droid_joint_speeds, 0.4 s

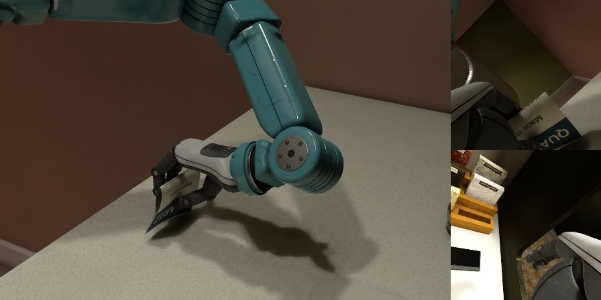R joints 113 5 -95 96 -110 86 -88, 483 52 214, 0 0 -100, 100 0 0, 96, tips 15 -12 123, 21 106 124, 4 106 125. L joints -55 88 29 93 127 -113 -144, 148 460 47, -40 -31 -86, 68 53 -50, 0, tips 16 -42 122, 21 -56 124, 5 -57 124. Torso joints 343. Camera 855 221 470, -83 36 -42, 39 92 3

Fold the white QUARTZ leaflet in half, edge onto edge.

[0.00, 0.00, 0.00, -0.01, 0.00, 0.00, 0.00, 0.00, 0.000, 0.000, 0.000, 0.000, 0.000, 0.000, 0.000, 0.000, 0.000, -0.05, 0.11, -0.09, -0.08, 0.10, 0.02, -0.09, 1.00, 0.000, 0.000, 0.000, 0.000, 0.000, 0.000, 0.000, 0.000, 0.000, 0.000]
